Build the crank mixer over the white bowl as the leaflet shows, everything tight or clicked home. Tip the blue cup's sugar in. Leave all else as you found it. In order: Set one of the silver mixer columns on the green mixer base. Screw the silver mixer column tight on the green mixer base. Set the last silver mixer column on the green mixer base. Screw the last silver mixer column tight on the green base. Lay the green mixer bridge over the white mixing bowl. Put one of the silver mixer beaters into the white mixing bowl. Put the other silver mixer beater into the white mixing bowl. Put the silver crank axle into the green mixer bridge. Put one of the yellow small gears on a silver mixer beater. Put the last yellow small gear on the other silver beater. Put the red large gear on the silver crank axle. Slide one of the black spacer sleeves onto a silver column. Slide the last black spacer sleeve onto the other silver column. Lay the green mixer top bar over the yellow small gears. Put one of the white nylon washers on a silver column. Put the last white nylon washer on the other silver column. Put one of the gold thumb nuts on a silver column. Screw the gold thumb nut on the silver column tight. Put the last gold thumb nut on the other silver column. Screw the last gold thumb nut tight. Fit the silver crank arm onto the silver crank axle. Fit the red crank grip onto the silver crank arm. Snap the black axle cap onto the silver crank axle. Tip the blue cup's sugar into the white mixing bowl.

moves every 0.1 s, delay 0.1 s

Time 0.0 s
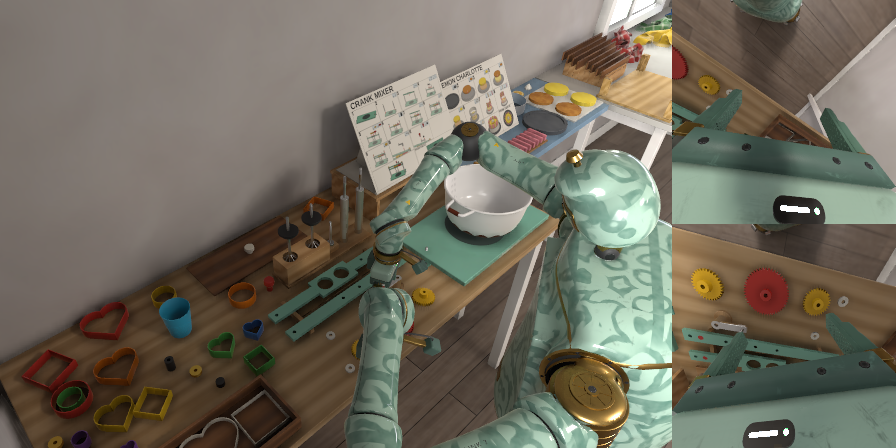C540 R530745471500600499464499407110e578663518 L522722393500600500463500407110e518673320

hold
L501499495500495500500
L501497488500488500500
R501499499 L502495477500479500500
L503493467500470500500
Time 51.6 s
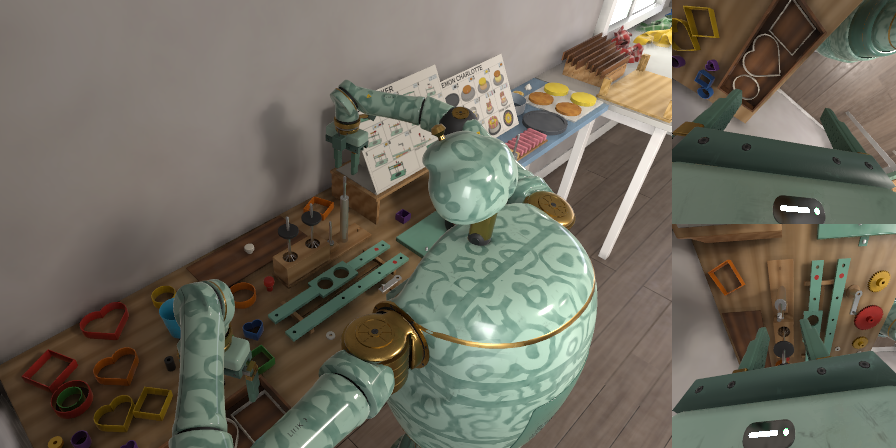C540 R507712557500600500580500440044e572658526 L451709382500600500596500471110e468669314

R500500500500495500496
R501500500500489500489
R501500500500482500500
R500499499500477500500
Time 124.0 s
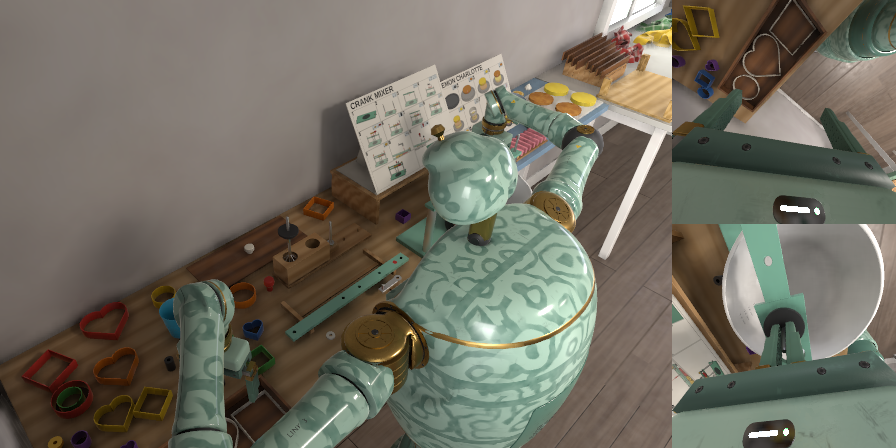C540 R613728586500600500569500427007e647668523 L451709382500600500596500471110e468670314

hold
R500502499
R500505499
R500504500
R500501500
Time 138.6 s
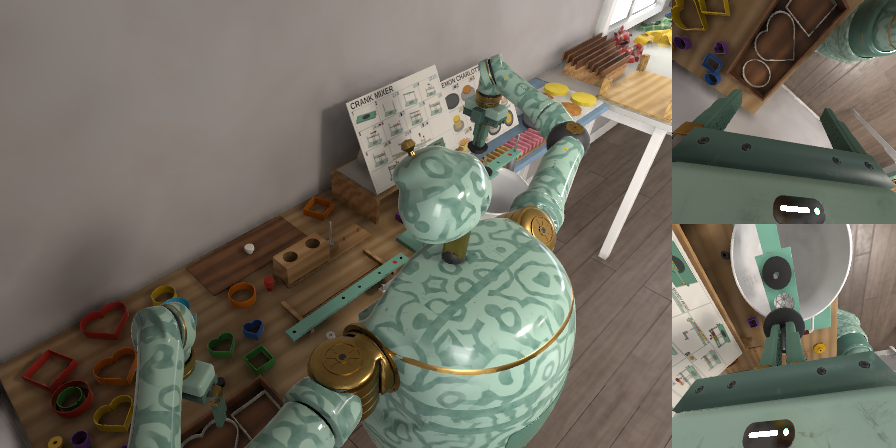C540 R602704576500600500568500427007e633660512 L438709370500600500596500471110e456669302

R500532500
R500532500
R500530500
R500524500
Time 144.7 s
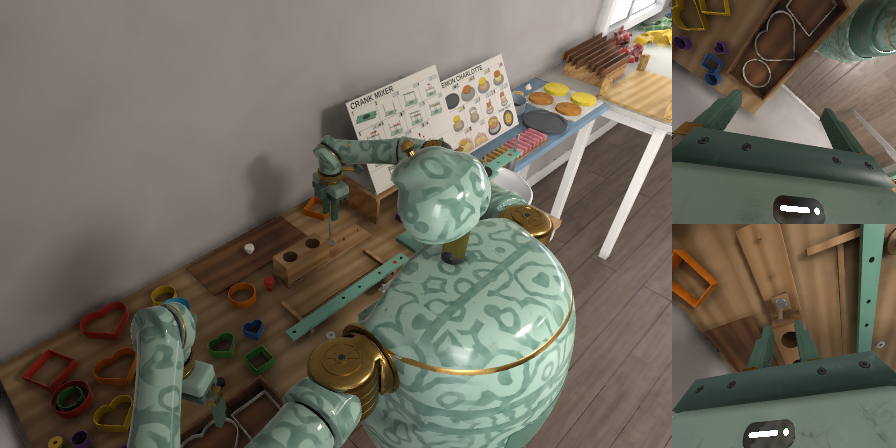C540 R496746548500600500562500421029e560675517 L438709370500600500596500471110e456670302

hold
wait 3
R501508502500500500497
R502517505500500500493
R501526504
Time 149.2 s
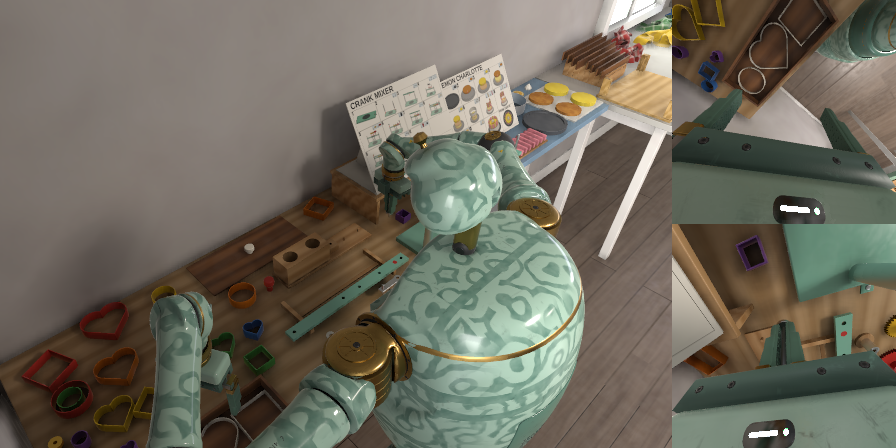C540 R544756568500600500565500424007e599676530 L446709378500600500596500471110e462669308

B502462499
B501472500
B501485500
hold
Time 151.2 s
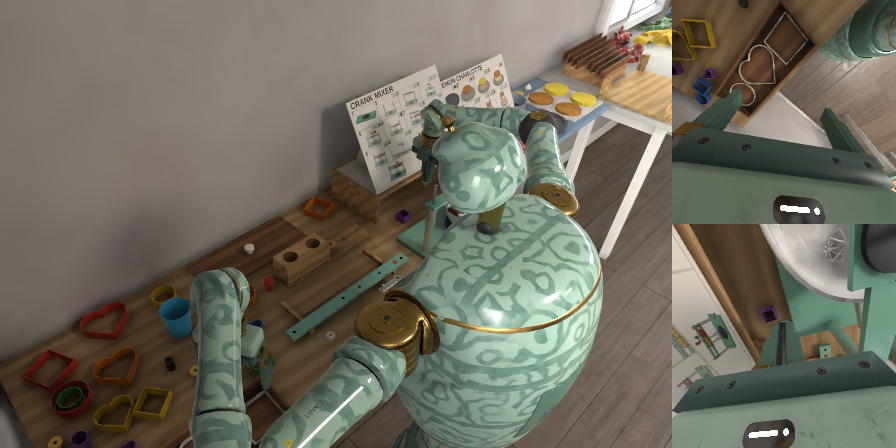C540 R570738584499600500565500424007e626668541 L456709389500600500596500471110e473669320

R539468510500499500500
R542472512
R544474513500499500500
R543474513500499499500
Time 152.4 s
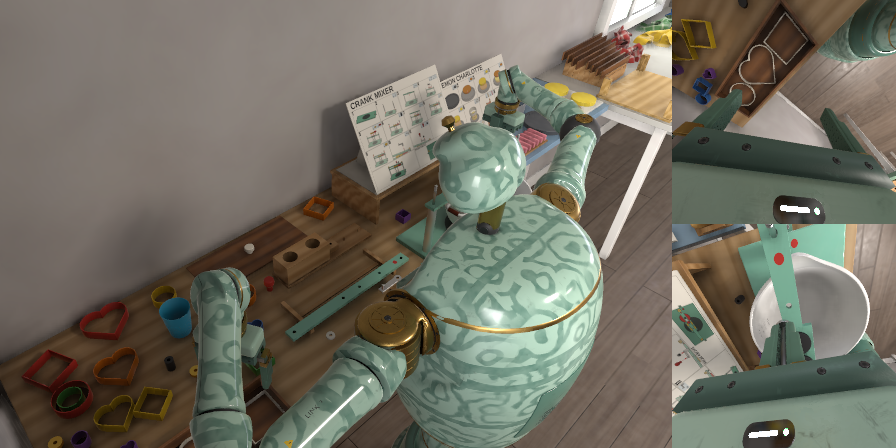C540 R624719600499600499568500427007e648665532 L456709389500600500596500471110e473669320

R506505502
hold
hold
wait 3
R502502499
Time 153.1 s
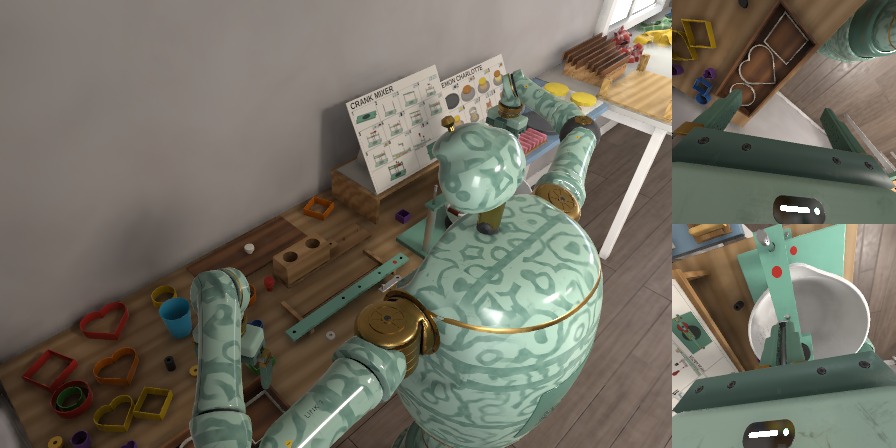C540 R627723601500600500568500427007e649666532 L456709389500600500596500471110e473669320

R504504498
R504504498
R503503498
R502502499
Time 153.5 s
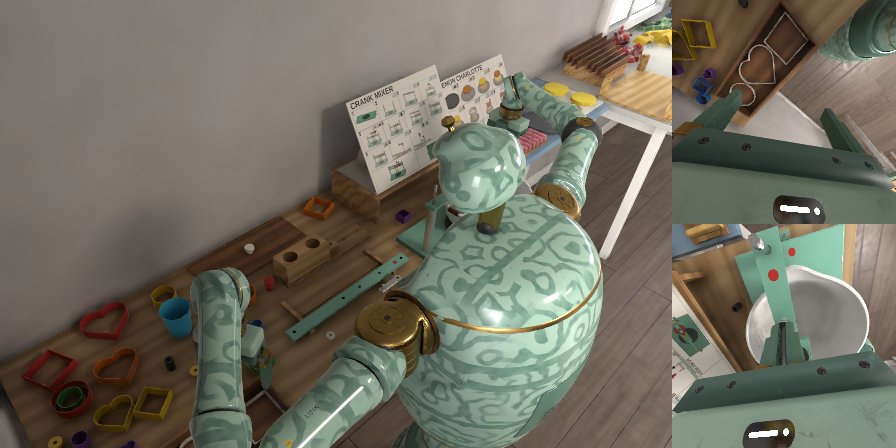C540 R628724600500600500568500427007e650667531 L456709389500600500596500471110e473669320

hold
hold
hold
R499500499
R499503499
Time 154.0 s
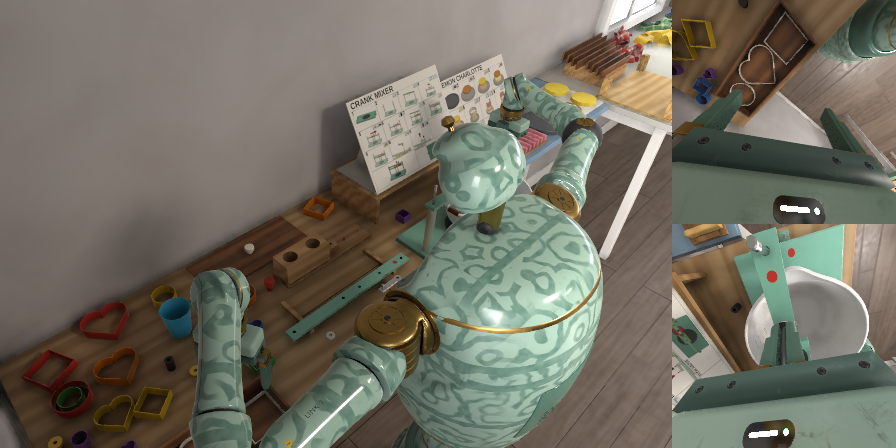C540 R629725600500600500568500427007e650667531 L456709389500600500596500471110e473669320

R500506500
hold
R501501500
hold
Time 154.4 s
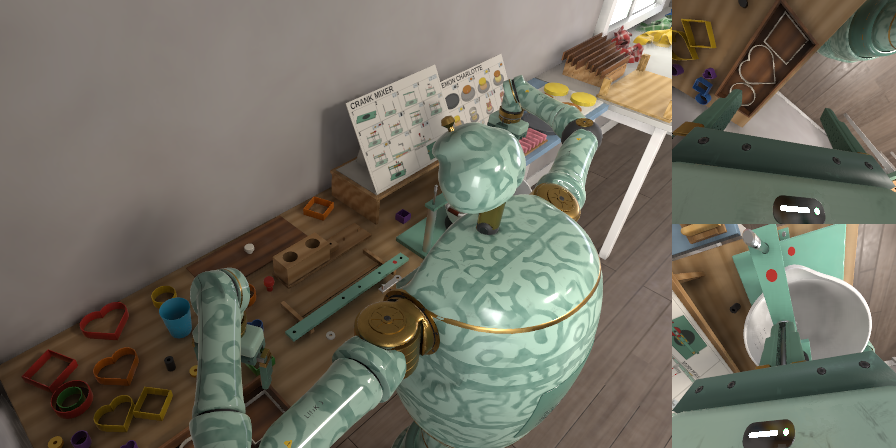C540 R628727600500600499568500427007e650668531 L456709389500600500596500471110e473669320

hold
R500504500
R500508500
R500508500
R500506500
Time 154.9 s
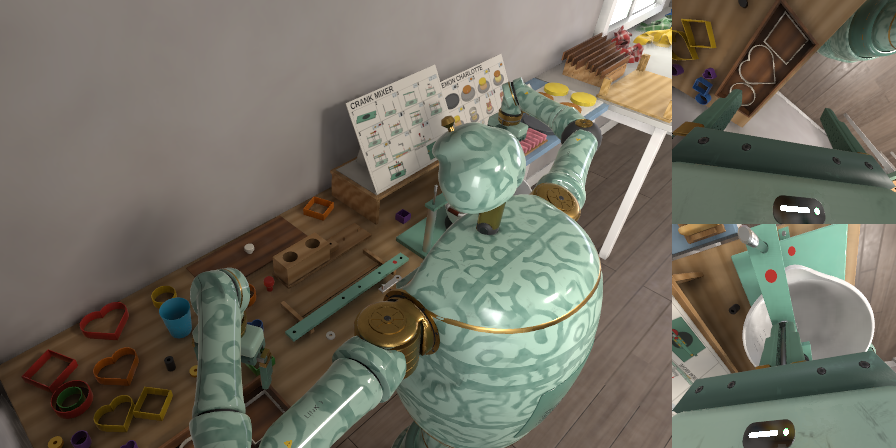C540 R628729600500600500568500427007e650668531 L456709389500600500596500471110e473669320

R500503500
hold
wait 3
R500499499500500500523
hold
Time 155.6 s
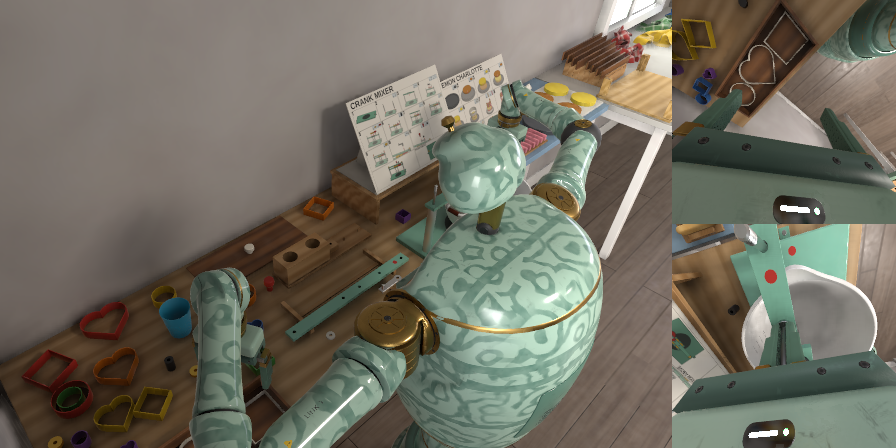C540 R628730600500600500568500427007e650669532 L456709389500600500596500471110e473669320

hold
hold
R501498500
R501490500
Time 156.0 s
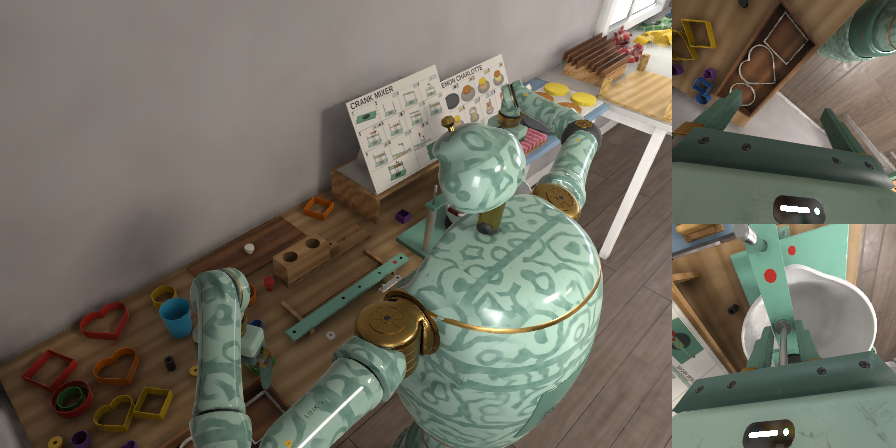C540 R628730600500600500568500427030e650669531 L456709389500600500596500471110e473669320

R500480500
R500466500
R500456498e498484498
R496454492
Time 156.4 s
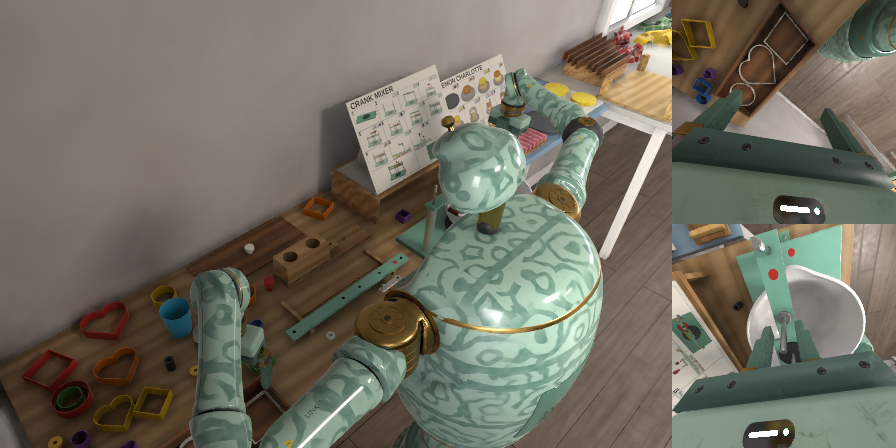C540 R628719600499600500568500427030e650667531 L456709389500600500596500471110e473669320

R490461484500500499503
R481481471
R474501459
R471510454499501500500
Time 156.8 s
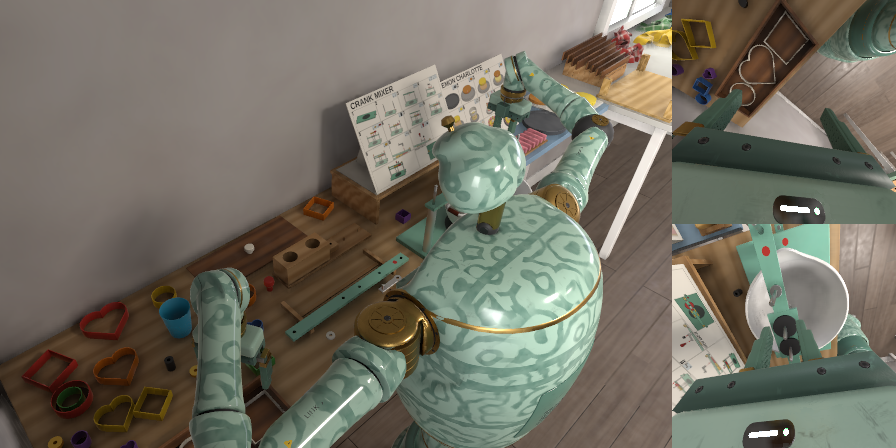C540 R622707590500600501568501427033e654663528 L456709389500600500596500471110e473669320

R470511454498501500505
R470510454498501500500
R470511453
R471513454499501501500
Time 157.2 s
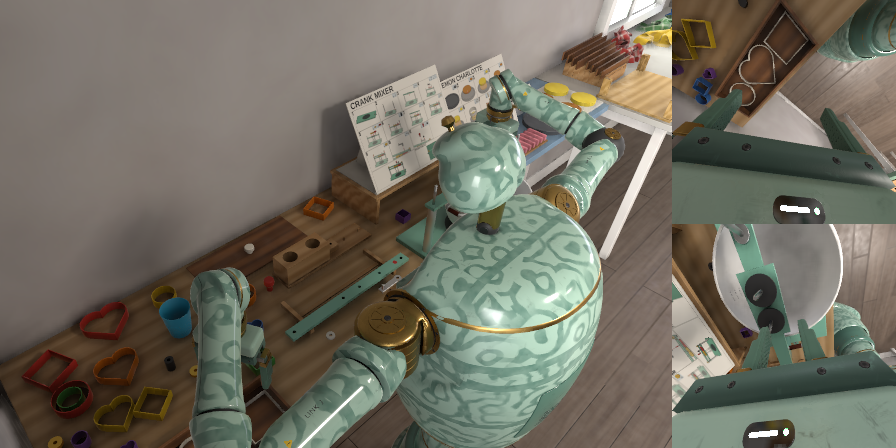C540 R609711570501600501567500426038e661670524 L456709389500600500596500471110e473669320

R471515455499501501504
R472519456499501500500
R472522456499501500500
R472523457499501500500
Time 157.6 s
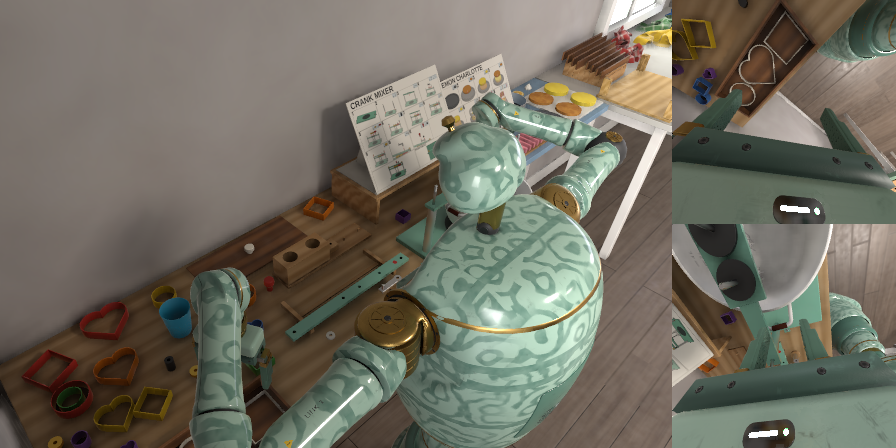C540 R598717554501600501566501425042e662672523 L456709389500600500596500471110e473669320

R473523457
R473524457499501501500
R473525458499502501500
R475530461e474492519
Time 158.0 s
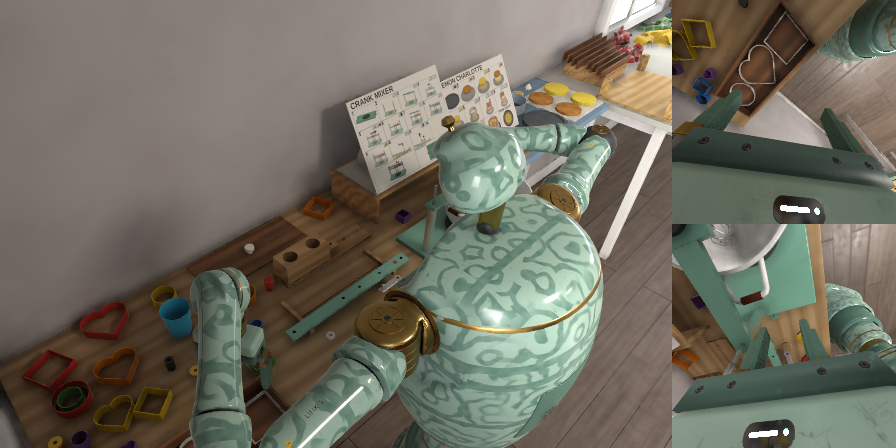C540 R586727535501600501565501424042e657670527 L456709389500600500596500471110e473669320

R477536464e468493519
R480540467499501500500
R481541469
R480542469e459519517
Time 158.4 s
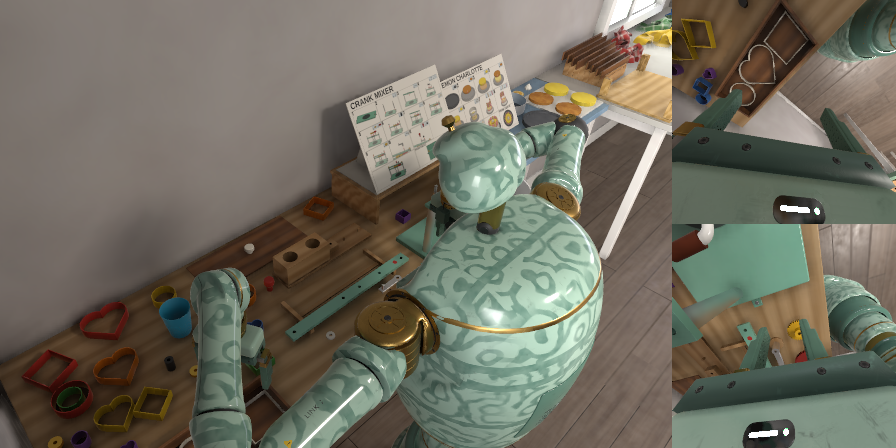C540 R575745518501600501563500422042e643667535 L456709389500600500596500471110e473669320

R480541468
R482539470500501501500
R484534474e468531505
R488525480e478528501
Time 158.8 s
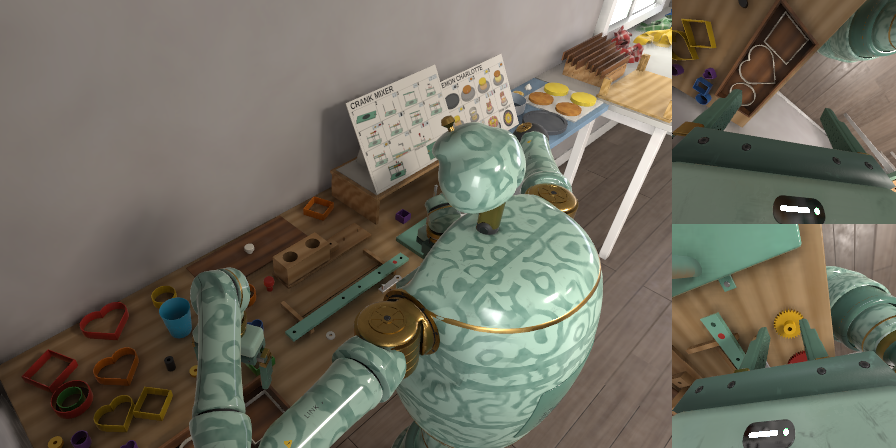C540 R566762505501600501562500422042e623676541 L456709389500600500596500471110e473669320

R492516486499500501500e486517500
R496508492
hold
hold
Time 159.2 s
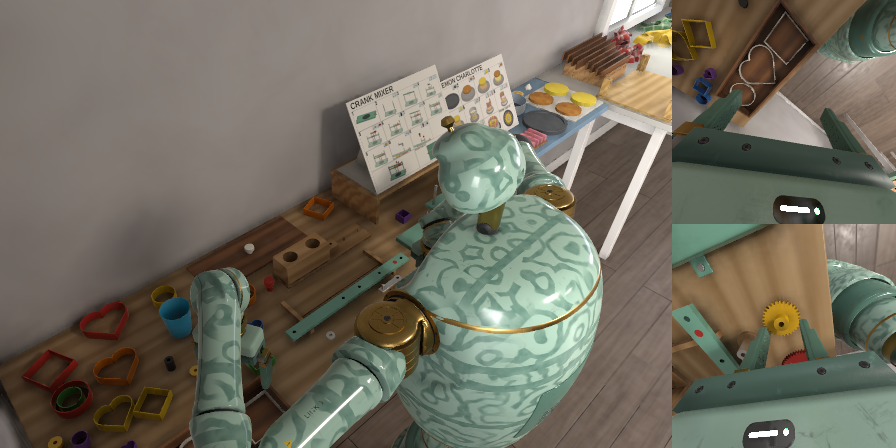C540 R563768500500600500562500422042e616685541 L456709389500600500596500471110e473670320

hold
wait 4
R497508501500500500497
R494516502
R495519501
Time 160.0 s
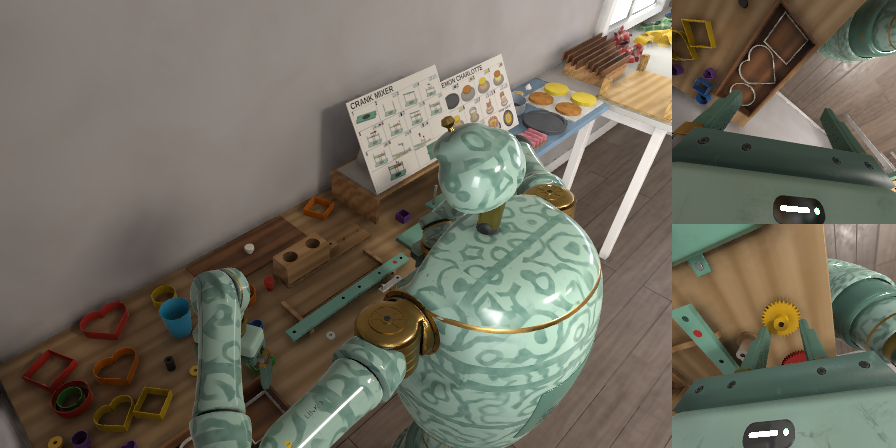C540 R563769500500600500562500422039e615686541 L456709389500600500596500471110e473670320

R498519500
R500516500
R501511500
R500506500
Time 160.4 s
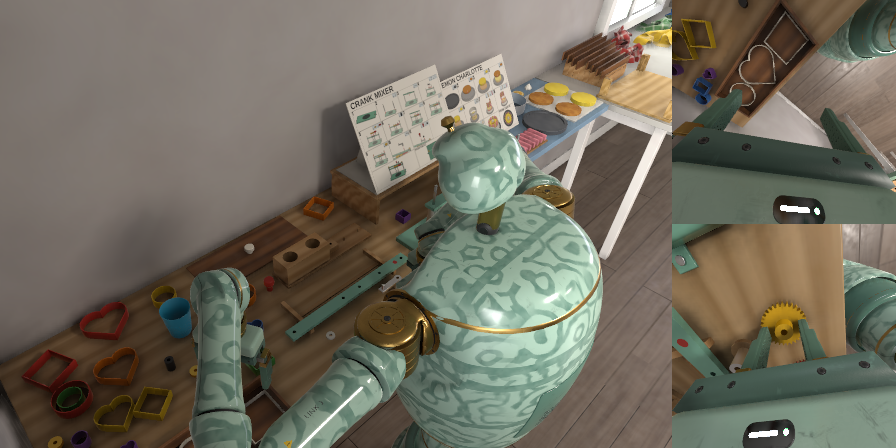C540 R562778501500600500562500422039e613691540 L456709389500600500596500471110e473670320

hold
R500502500500500500461
hold
hold
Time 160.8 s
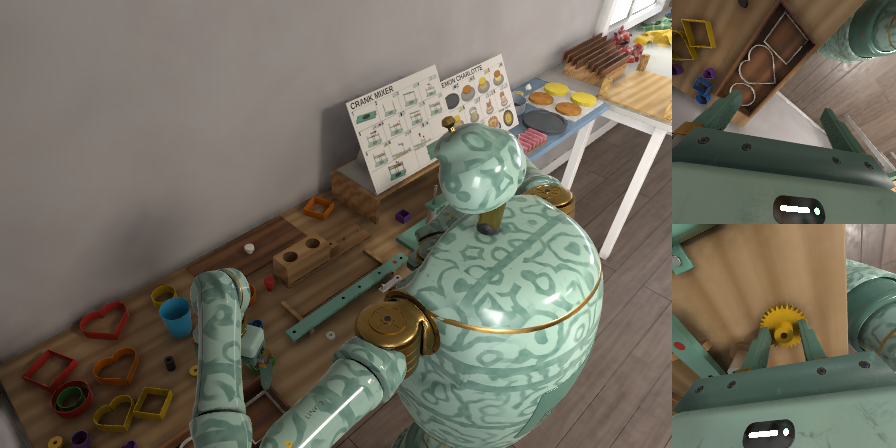C540 R562779501500600500562500422039e613691540 L456709389500600500596500471110e473670320

R499500500
R499500500500500500500
hold
hold
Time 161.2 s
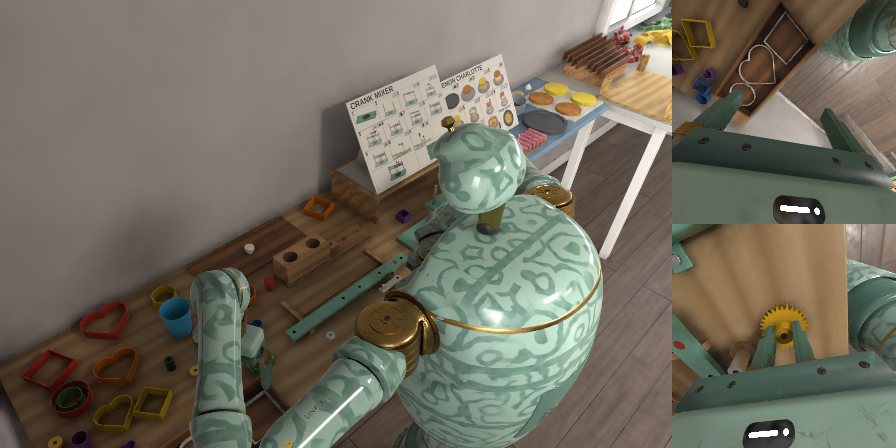C540 R561778501500600500562500422023e613691540 L456709389500600500596500471110e473670320

hold
R501490501
R502480502
R506469509
R510461516
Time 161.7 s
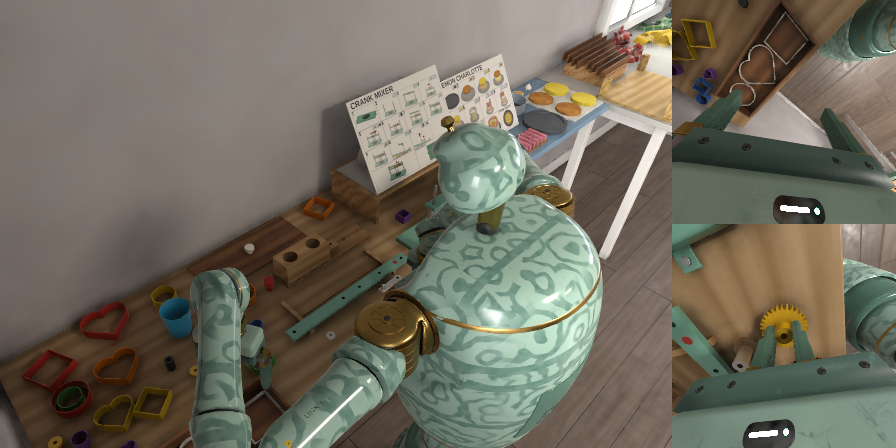C540 R562774501499600500562500422023e614689541 L456709389500600500596500471110e473670320

R513457521500499500500
R514455524e534469496
R514455525
R515455525500499499500
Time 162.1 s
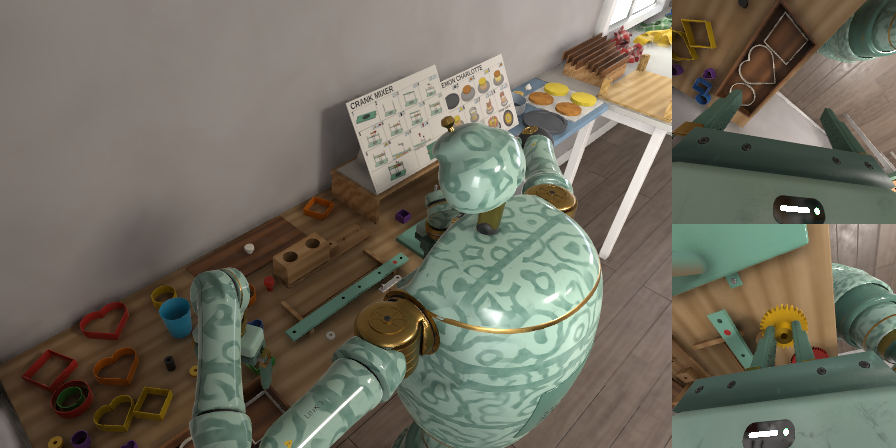C540 R567756510499600500563501422023e628677540 L456709389500600500596500471110e473670320

R515455525
R515454526
R515455527499499500500
R516458528
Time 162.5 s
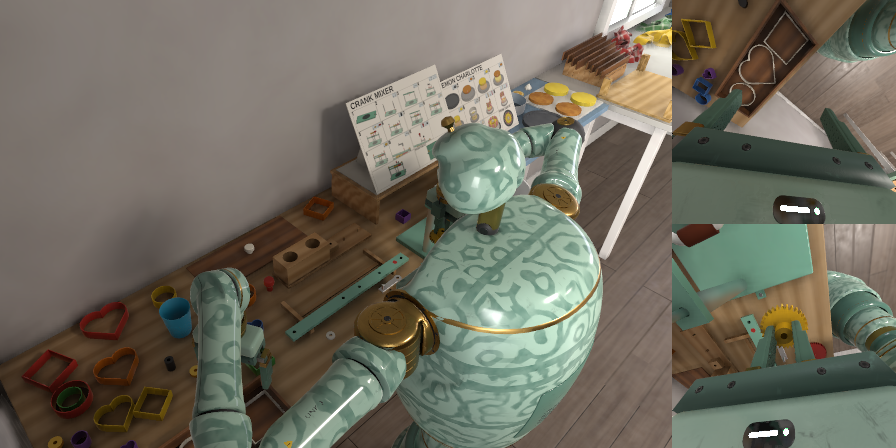C540 R573736522499600501564501423023e643669535 L456709389500600500596500471110e473670320

R519467535500499499500
R522475541501499499500
R524480544501499500500
R525481545500498500500
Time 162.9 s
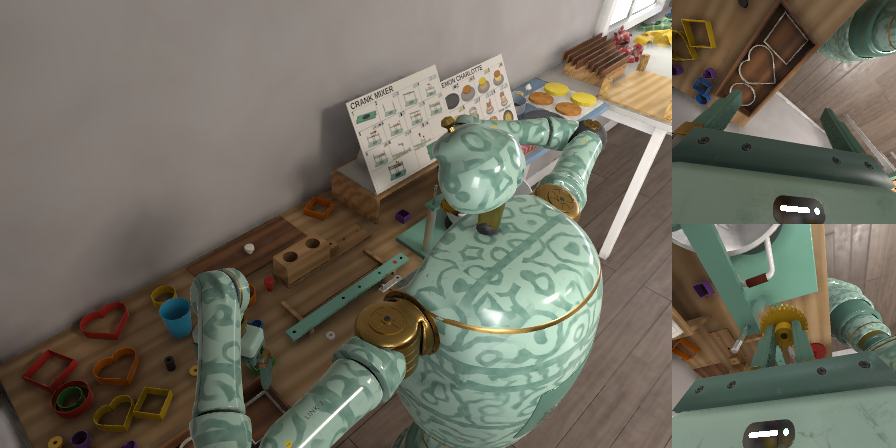C540 R580722534499600500565500424023e653668529 L456709389500600500596500471110e473670320

R525482545
R525482546501499499500
R526486546501499499500
R525491546501499500500
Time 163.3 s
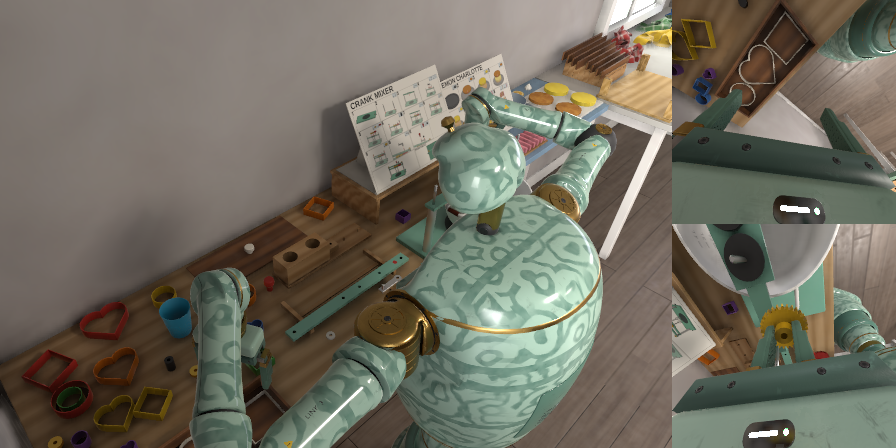C540 R592713556499600499567500426023e657669527 L456709389500600500596500471110e473670320

R524496544501499500500e495495503
R522500540501499499500e493494504
R516504529502499499500e494497503
R509506518e497500502
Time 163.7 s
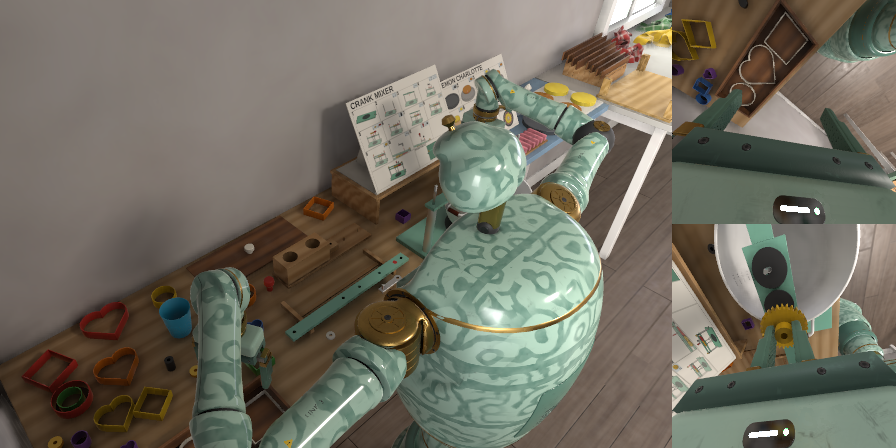C540 R602711575499600499568500427023e655667528 L456709389500600500596500471110e473669320

R505504509e499500500
hold
hold
hold
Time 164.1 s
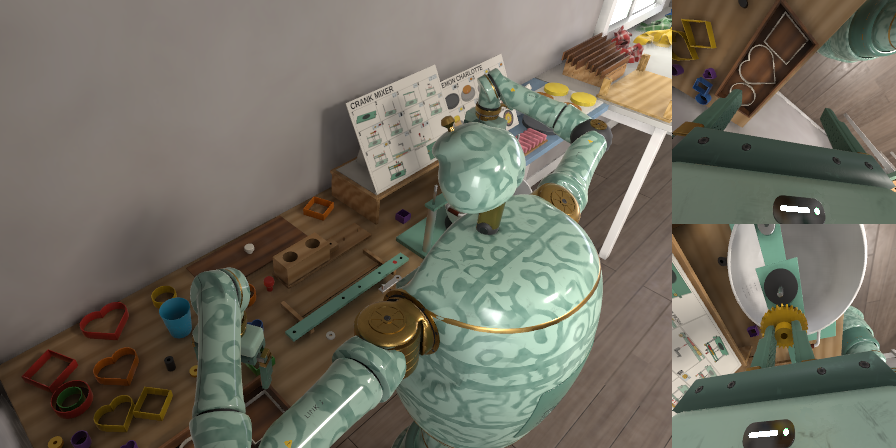C540 R605713580500600500568500427023e654667528 L456709389500600500596500471110e473670320

hold
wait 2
R506499504
R513499510
R517500513
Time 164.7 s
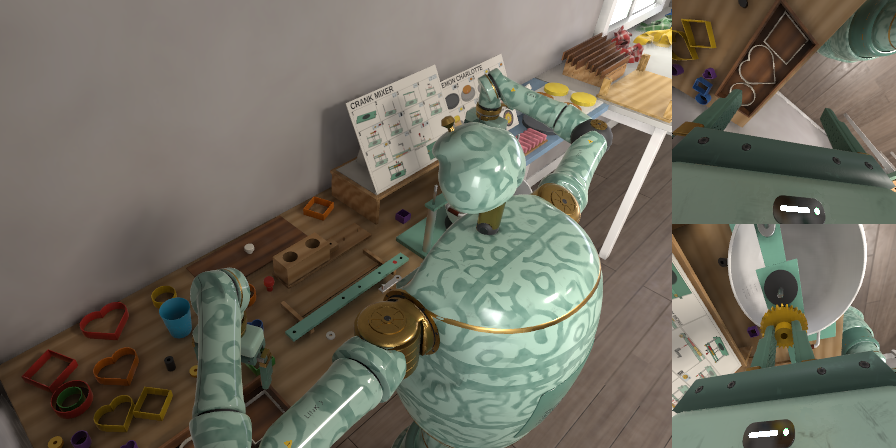C540 R606713581500600500569500427023e655667528 L456709389500600500596500471110e473670320

R518502514
R513504510
R506506504
R502504501
